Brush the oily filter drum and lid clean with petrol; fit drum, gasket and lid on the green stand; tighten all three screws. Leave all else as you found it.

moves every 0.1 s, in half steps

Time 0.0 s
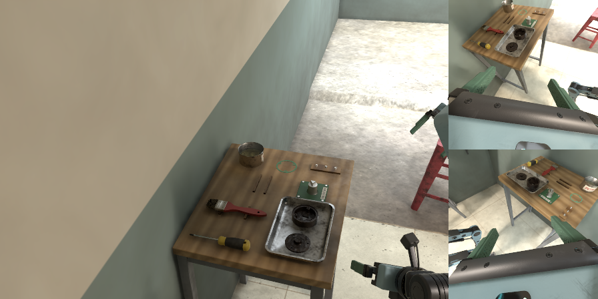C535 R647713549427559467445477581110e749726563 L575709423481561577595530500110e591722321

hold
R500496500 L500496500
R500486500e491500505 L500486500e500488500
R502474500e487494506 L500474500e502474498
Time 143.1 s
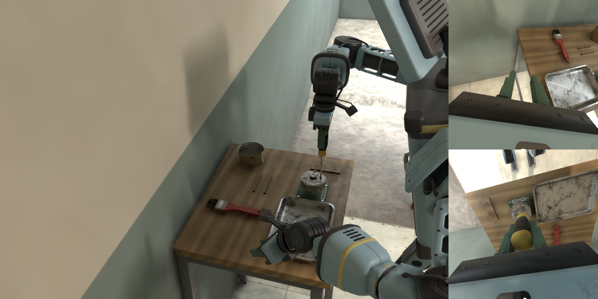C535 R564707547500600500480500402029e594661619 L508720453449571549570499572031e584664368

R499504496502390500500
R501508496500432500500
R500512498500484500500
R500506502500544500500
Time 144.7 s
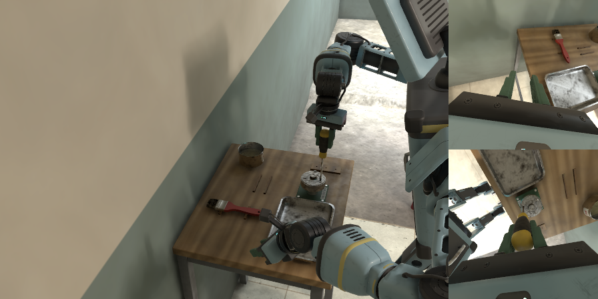C535 R566709548500600500419500559029e595657619 L508720453449571549570499572031e584665368

R501502494498618502500
R501502494498618502500
R499502494500618502500e499486496
R497502493500616500500
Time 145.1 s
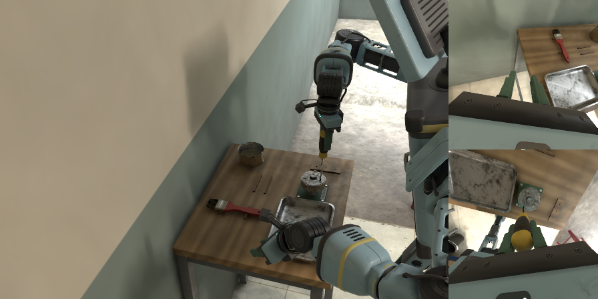C535 R566709546500600500494500600029e595654618 L508720453449571549570499572031e584665368

R497502495500616500500
R496502497500618502500
R494502497500618502500e500484498
R494502499500616500500
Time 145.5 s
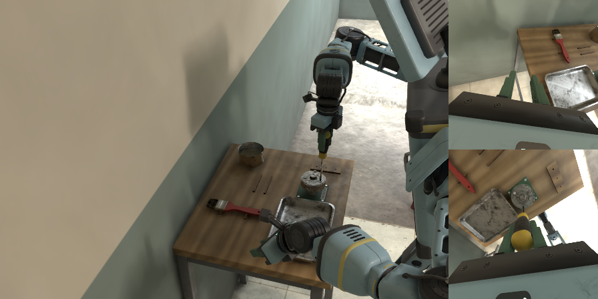C535 R566709546500600500564500577029e594652617 L508720453449571549570499572031e584665368

R494502499500608500500
R496502499500568500500
R498502500500526500500
hold
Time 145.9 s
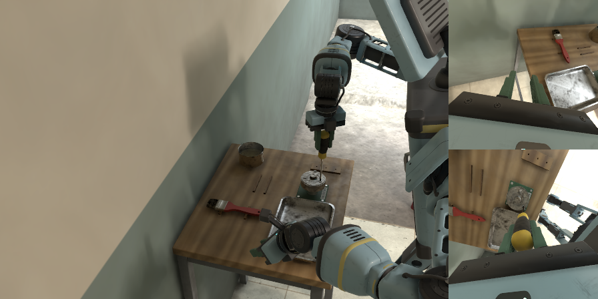C535 R565709545500600500597500523029e594650617 L508720453449571549570499572031e584665368

hold
R500494500
R500488500500490500500
R502488500500450500500
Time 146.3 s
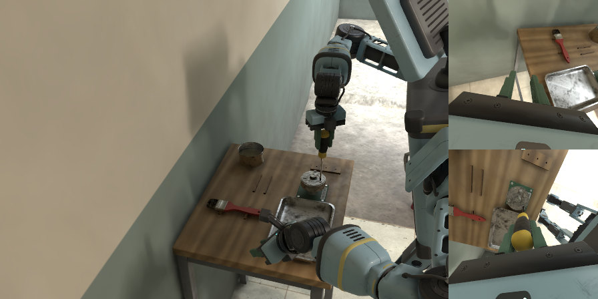C535 R565708545500600500597500526029e594650617 L508720453449571549570499572031e584665368

R504496501500408500500
R506500503502386500500e499510504
R505500505500382502500
R503500505500384500500
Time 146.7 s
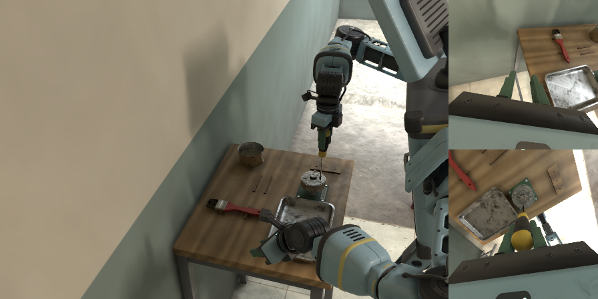C535 R566707546500600500552500586029e595652618 L508720453450571549570499572031e584665368

R503500505500384500500e501510504
R501500504500382500500
R501500504500382500500
R499500504502384500500
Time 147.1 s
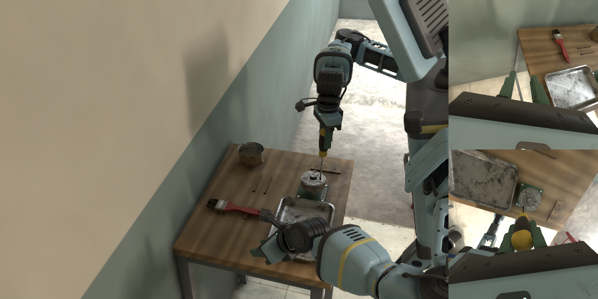C535 R566708547500600500468500595029e595655619 L508720453449571549570499572031e584664368

R499500506502384500500e502508502
R497498506500382500500
R495500505500382500500
R495502503500384500500
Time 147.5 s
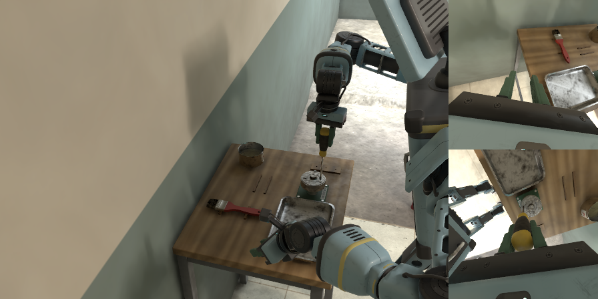C535 R566708548500600500407500537029e595658619 L508720453449571549570499572031e584664368

R494498501500382500500e498508500
R494500499500384500500
R496500499502384500500
R496500499502382500500
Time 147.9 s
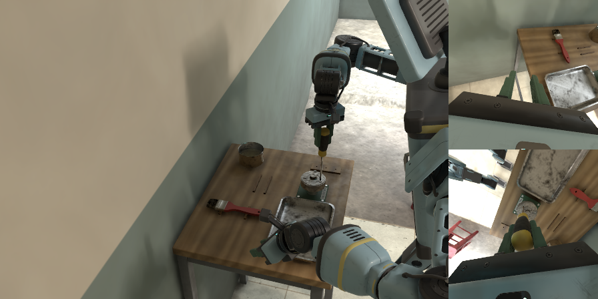C535 R565708548500600500407500463029e595660619 L508720453450571549570499572031e584664368

R494498497500382500500e497504495
R497500495500382498500
R497500495502382500500
R497502495500382500500
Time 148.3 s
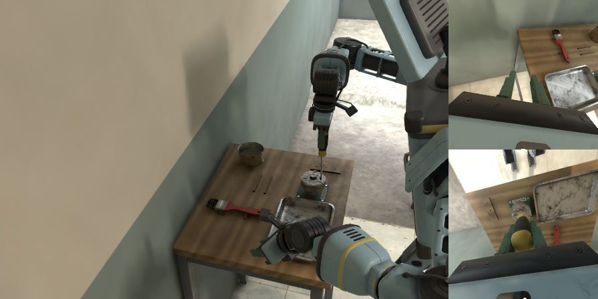C535 R564708547500600500480500402029e594662618 L508720453449571549570499572031e584664368

R499502496500390500500
R500508498500432500500e498502498
R500510500500484500500
R500506502500544500500
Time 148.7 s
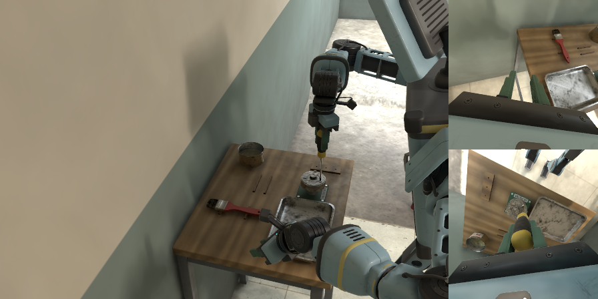C535 R563709547500600500530500404029e593663618 L508720453450571549570499572031e584664368

R501504504500592500500
R503502505500612500500
R503502505500616500500
R503502505500618500500
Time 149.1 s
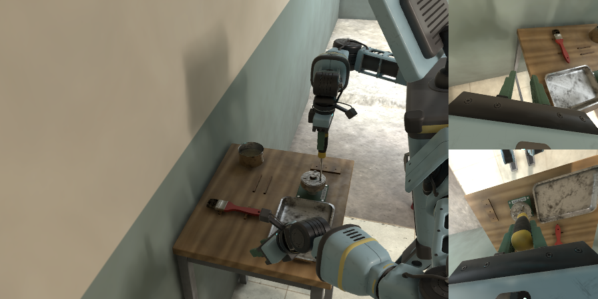C535 R564709547500600500466500406029e594662619 L508720453449571549570499572031e584664368

R504502503500618500500e505490505
R506502501500616500500
R506502501498616500500
R506502501498618500500
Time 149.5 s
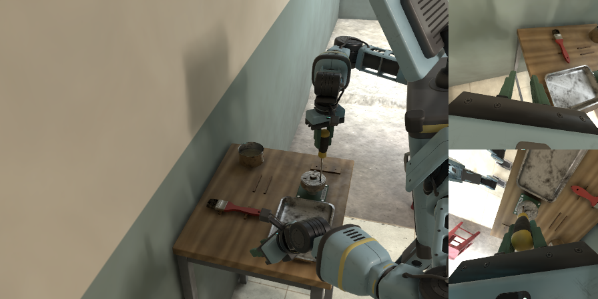C535 R565709548500600500406500466029e595661619 L508720453449571549570499572031e584665368

R504502499498618500500
R505502497500616500500e500486500
R505502495500616500500
R503502494500616500500
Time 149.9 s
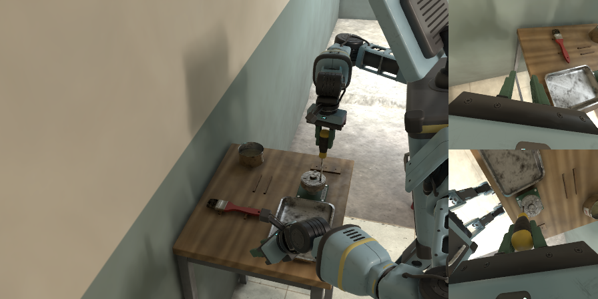C535 R566709548500600500419500559029e595658619 L508720453450571549570499572031e584665368

R501502494498616500500
R501502494498618502500
R499502494500618502500
R497502493500618500500e499484496
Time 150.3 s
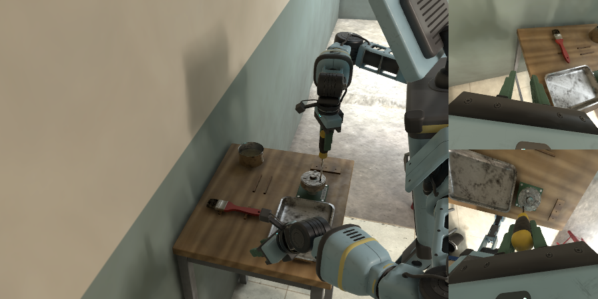C535 R566709546500600500493500600029e594657619 L508720453449571549570499572031e584664368

R495502495500618500500
R494502497500616502500
R494502497500618502500
R494502499500618502500
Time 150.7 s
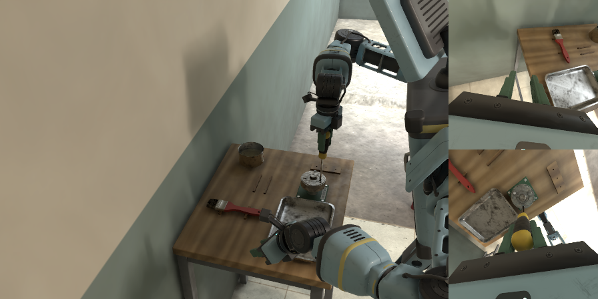C535 R566709546500600500564500577029e594654618 L508720453449571549570499572031e584665368

R494502499500610500500
R496502499500570500500
hold
hold
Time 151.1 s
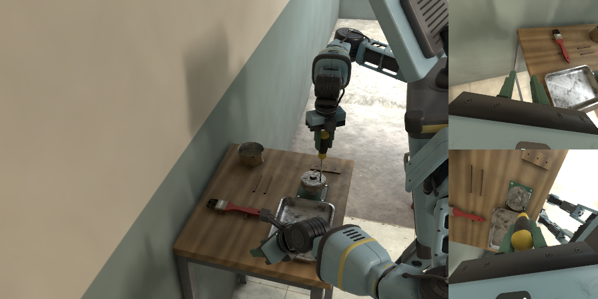C535 R565709545500600500597500523029e594653617 L508720453449571549570499572031e584665368

hold
R500494500
R500488500500492500500e502488500
R502490502500452500500e502492500
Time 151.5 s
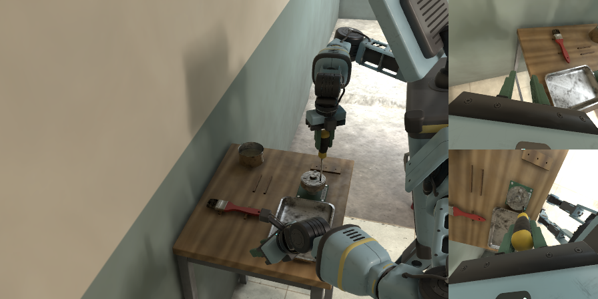C535 R565708545500600500597500525029e594652617 L508720453450571549570499572031e584665368

R504496503500408500500
R506500503500386500500
R504500503502384500500
R504500503500384500500
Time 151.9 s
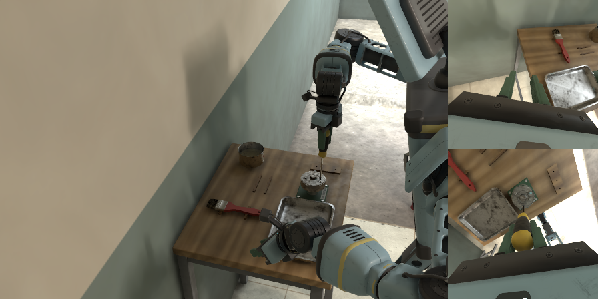C535 R566708546500600500561500579029e594654618 L508720453449571549570499572031e584664368

R504500503500382500500e503510505
R501498506500382500500
R501498506500382500500
R499502506500384500500
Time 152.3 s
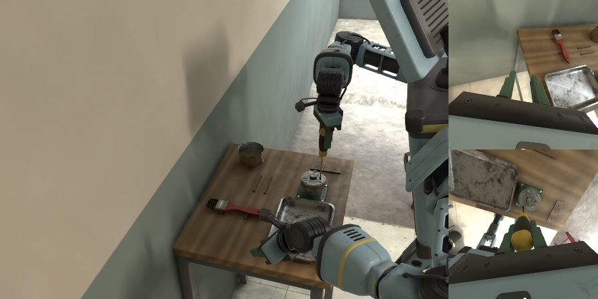C535 R566707547500600500479500598029e595657619 L508720453449571549570499572031e584665368

R497500504500384500500e501508504
R497500504500382500500
R497500504500382500500
R495500503500382500500
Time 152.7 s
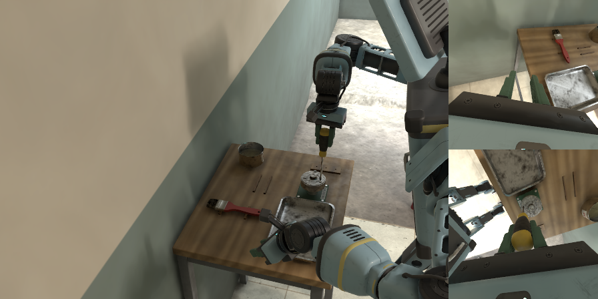C535 R566708548500600500407500537029e595660619 L508720453449571549570499572031e584665368

R493500503500382500500e498506500
R496500501502384500500
R496500499502384500500
R494498497500382500500
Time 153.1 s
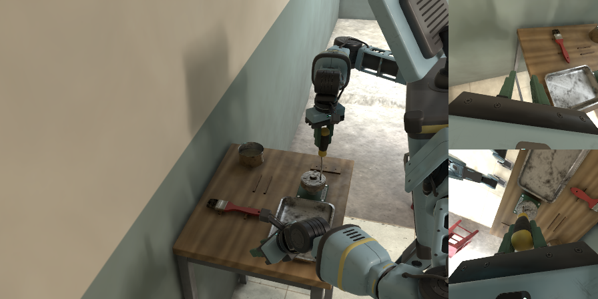C535 R565708548500600500407500463029e594661619 L508720453450571549570499572031e584664368

R494500497500382500500
R496500497500382500500e497502495
R497500495500384500500
R497500495500384500500
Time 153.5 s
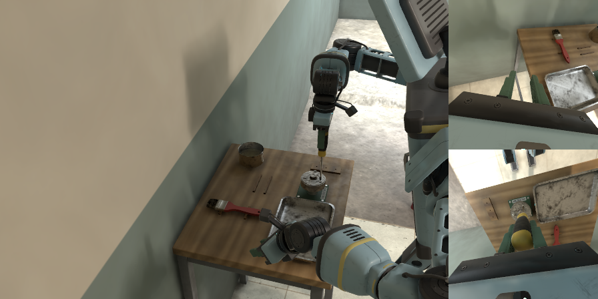C535 R564708547500600500480500402029e593663618 L508720453449571549570499572031e584664368

R499502496502390500500
R501502496502430500500
R500500498500474500500
hold
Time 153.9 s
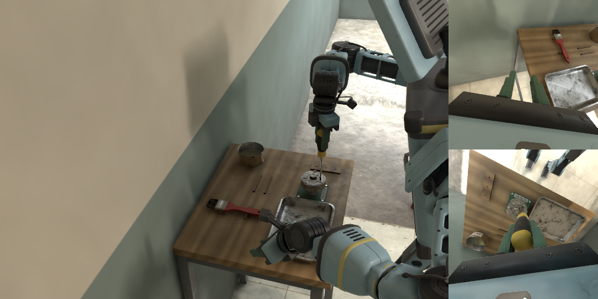C535 R564708547500600500532500405029e593664617 L508720453449571549570499572031e584664368

hold
R500506500
R500510500500508500500
R502508502500546500500
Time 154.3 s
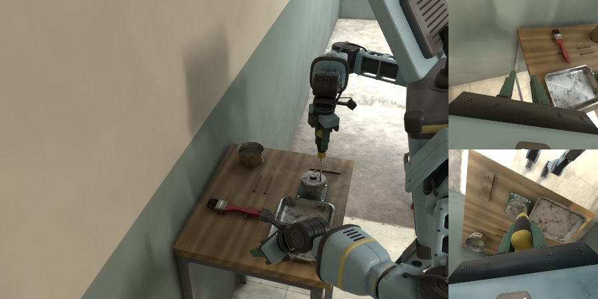C535 R563709547500600500530500405029e593665618 L508720453449571549570499572031e584664368

R501502504500588500500e505492505
R501502506500608500500
R503502505500612500500
R503502505500612500500
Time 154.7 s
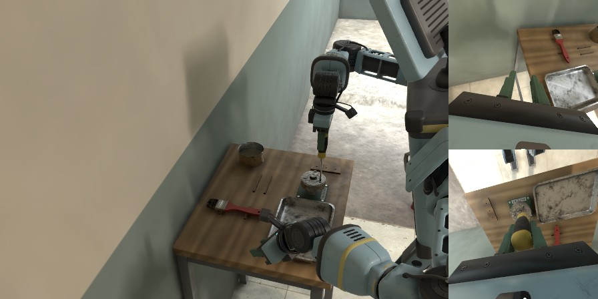C535 R564709548500600500459500409029e594664618 L508720453449571549570499572031e584665368

R504502503500612500500
R506502503498612500500e503492505
R506502501498610500500
R506502499500612500500
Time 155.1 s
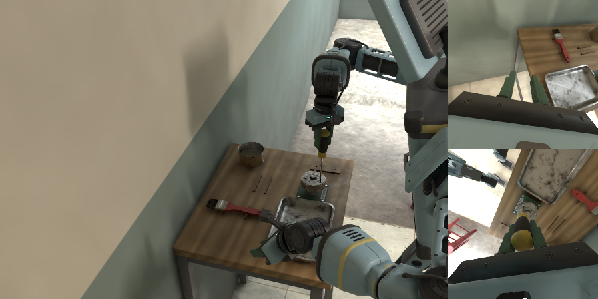C535 R565709548500600500409500459029e594662619 L508720453450571549570499572031e584665368

R504502499500612500500
R505502497498612500500
R505502497498608500500
R503502496500596500500e500488500
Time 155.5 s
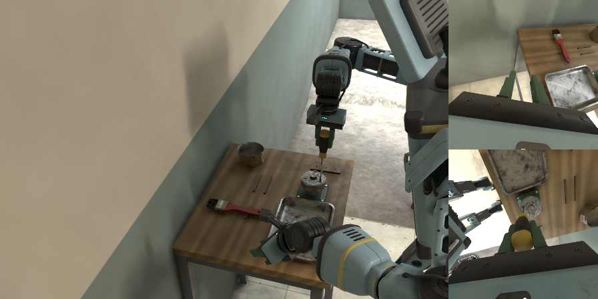C535 R566709548500600500412500548029e594661619 L508720453449571549570499572031e584664368

R503502496500584500500
R501502496500576500500
R501502496500574502500
R501502496500574502500
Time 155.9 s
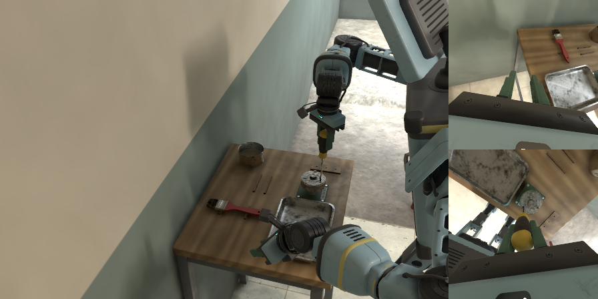C535 R566709547500600500455500589029e594660619 L508720453449571549570499572031e584664368

R499502496500576500500
R499502496500576500500
R499502496500574500500
R498502498500574502500
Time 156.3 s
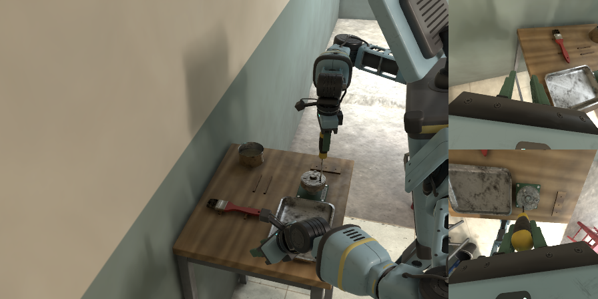C535 R566709546500600500509500600029e594659618 L508720453449571549570499572031e584664368

R498502498500574502500e500490498
R496502497500574500500
R496502497500574500500
R496502497500576500500
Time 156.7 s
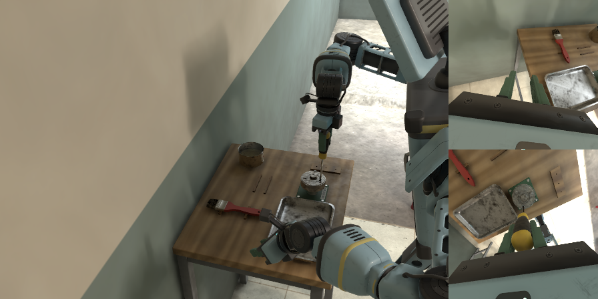C535 R566709546500600500554500584029e594657618 L508720453449571549570499572031e584664368

R496502499500572500500
R496502499500554500500
R502500500500474500500
hold
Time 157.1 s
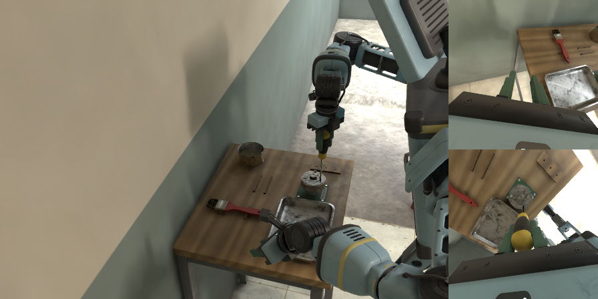C535 R565709545500600500577500563029e593657618 L508720453449571549570499572031e584664368

hold
hold
hold
R500490500
